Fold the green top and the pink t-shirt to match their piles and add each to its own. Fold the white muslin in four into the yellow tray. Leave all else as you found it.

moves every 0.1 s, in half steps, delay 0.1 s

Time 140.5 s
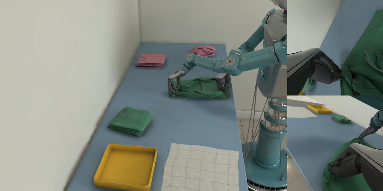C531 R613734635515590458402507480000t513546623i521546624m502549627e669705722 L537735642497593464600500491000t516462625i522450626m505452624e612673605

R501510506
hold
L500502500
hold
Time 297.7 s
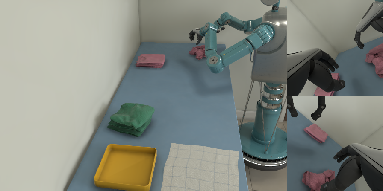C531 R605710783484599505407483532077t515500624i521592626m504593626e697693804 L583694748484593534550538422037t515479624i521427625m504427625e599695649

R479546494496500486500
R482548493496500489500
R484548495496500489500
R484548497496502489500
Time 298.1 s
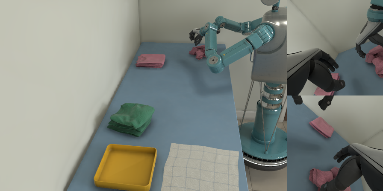C531 R602720782494600502406493532077t515500624i521592626m504593626e693694800 L583694748484593534550538422037t515479624i521427625m504427625e599695649

R487548497498500490500
R491548498498500490500
R496544499
R500538500e504508498
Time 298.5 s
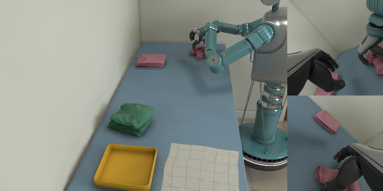C531 R600729781500600500405500533077t515500624i521592626m504593626e691696797 L583694748484593535550538422037t515479624i521427625m504427625e599695649

R502532501
R500524503
R500514500
hold
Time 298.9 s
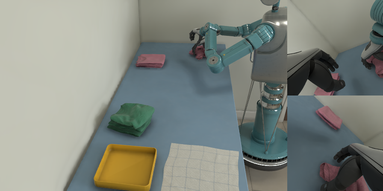C531 R600735781500600500405500533077t515500624i521592626m504593626e692697797 L583694748484593535550538422037t515479624i521427625m504427625e599695649

hold
hold
R500512500t500505500i500496500m500496500
R503522500
R503530500t500505500i500496500m500496500
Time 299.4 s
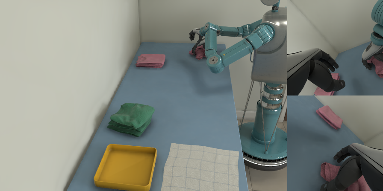C531 R600737781500600500405500533071t515504624i521589626m504590626e693698796 L583694748484593535550538422037t515479624i521427625m504427625e599695649

R503528500t500505500i500496500m500495500
Ri500496500m500495500
R500506500t500504500i500496500m500495500
Rt500504500i500496500m500495500
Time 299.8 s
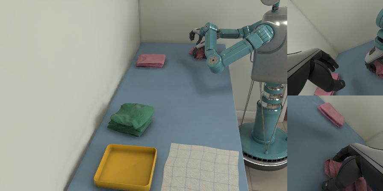C531 R601740781500600500405500533062t515508624i521585626m504585626e693700795 L583694748484593535550538422037t515479624i521427625m504427625e599695649

Rt500504500i500496500m500494500
Rt500504500i500496500m500494500
Rt500504500i500495500m500494500
Rt500504500i500495500m500494499
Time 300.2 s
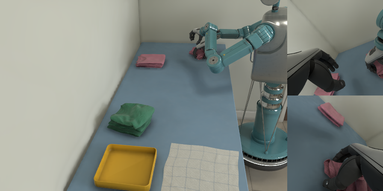C531 R601741781500600500405500533053t515512624i521581626m504579626e693700795 L583694748484593535550538422037t515479624i521427625m504427625e599695649

Rt500504500i500495500m500494500
Rt500504500i500494500m500494500
Rt500504500i500494500m500495500
Rt500504500i500494500m500494500
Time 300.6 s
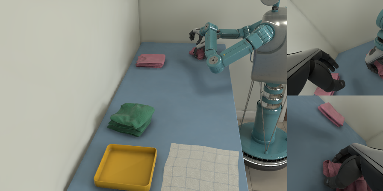C531 R601741781500600500405500533040t515517624i521573626m504571626e693700795 L583694748484593535550538422037t515479624i521427625m504427625e599695649

Rt500504500i500494500m500494500
Rt500505500i500494500m500494500
Rt500505500i500494500m500494500
Rt500505500i500494500m500494500
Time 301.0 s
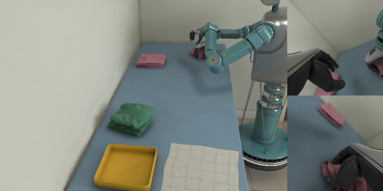C531 R601741781500600500405500533029t515522625i521567626m504565626e693700795 L583694748484593535550538422037t515479624i521427625m504427625e599695649

Rt500505500i500494500m500494500
Rt500505500i500494500m500494500
Rt500506500i500493500m500494500
Rt500506500i500493500m500494500
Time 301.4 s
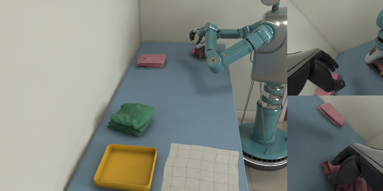C531 R601741781500600500405500533015t516528625i521559626m504557626e693700795 L583694748484593535550538422037t515479624i521427625m504427625e599695649

Rt499506499i500493499m500493499
Rt499506500i500493499m500493499
Rt500506500i500493499m500493499
Rt500506500
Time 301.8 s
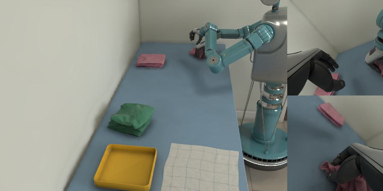C531 R601741781500600500405500533005t515532625i521552626m504550626e693700795 L583694748484593535550538422037t515479624i521427625m504427625e599695649

Rt501509498i499495498m500496498
R500500500t502524492i498485494m501491495
Rt504536484i497478489m501487492
Rt505539481i497475487m501485491
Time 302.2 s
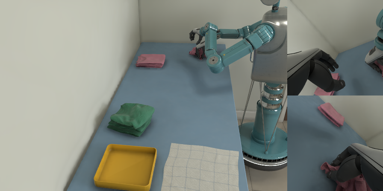C531 R601741781500600500405500533003t515533625i520551626m505550626e693700795 L583694748484593535550538422037t515479624i521427625m504427625e599695649

hold
Rm501485492
hold
R500494500i496476487
R500484500t505539481
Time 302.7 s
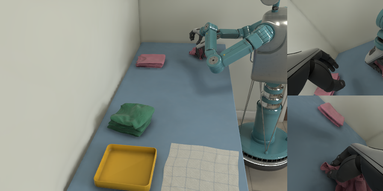C531 R601740781500600500405500533002t515533625i522550626m504550627e693700796 L583694748484593535550538422037t515479624i521427625m504427625e599695649

R500472500
R502462501
R503454503
R504448501
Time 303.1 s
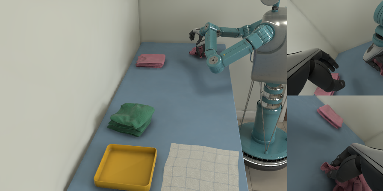C531 R601734781500600500405500533002t515533625i522550626m504550627e692697797 L583694748484593535550538422037t515479624i521427625m504427625e599695649

R506444499500500503500
R506442499504500508500
R508442499506502512500
R510444500506502515500e511488519
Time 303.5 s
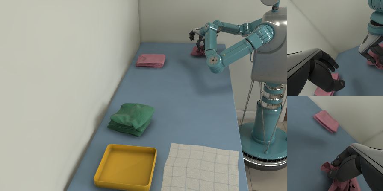C531 R602721781495600502406494533002t515533625i522550626m504550627e693695800 L583694748484593535550538422037t515479624i521427625m504427625e599695649

R512444502505502517500e512488520
R514444501506502515500e512490517
R517444501506502515500e512492514
R517444501506502515500e512492514
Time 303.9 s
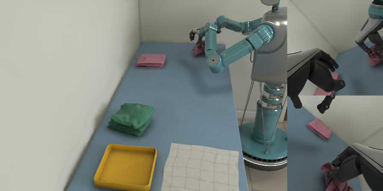C531 R605709781483598507408482534002t515534625i522550626m504550627e695693803 L583694748484593535550538422037t515479624i521427625m504427625e599695649

R516450503504502514500i496475487e513492513
R514454501504502514500
R514462501504500511500
R512470502504500508500
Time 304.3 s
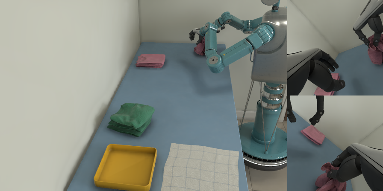C531 R608699782474596510410472534001t515534625i522550626m504550627e698691806 L583694748484593535550538422037t515479624i521427625m504427625e599695649

R507478501503500505500
hold
hold
hold
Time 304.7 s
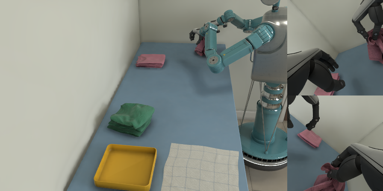C531 R608696782471595511411469534001t515534625i522550626m504550627e698691806 L583694748484593535550538422037t515479624i521427625m504427625e599695649

hold
R500500500
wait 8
R506488502501502506500
R512474504504502511500
